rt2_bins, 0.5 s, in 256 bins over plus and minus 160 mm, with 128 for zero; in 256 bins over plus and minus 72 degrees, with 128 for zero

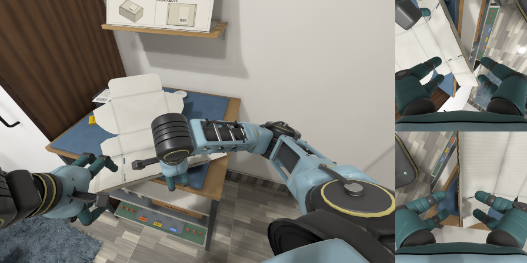R 402 -140 92, 37 -9 -93, 90 -21 38, 43, tips 19 -30 115, 19 29 114, -19 29 114, -19 -29 114. L 402 32 154, 41 -38 -83, -60 57 -56, 65, tips 19 40 125, 19 -41 124, -19 -41 124, -19 41 125. Base. Head -33 43. Camera 123 -45 506, 61 -40 -68, -54 -84 0

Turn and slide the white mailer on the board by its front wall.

0 128 128 128 128 128 128 0 128 105 135 128 151 135 128 151 135 128 105 136 128 128 128 128 128 128 106 128 128 128 128 128 128 128 128 128 128 128 128 128 128 128 128 128
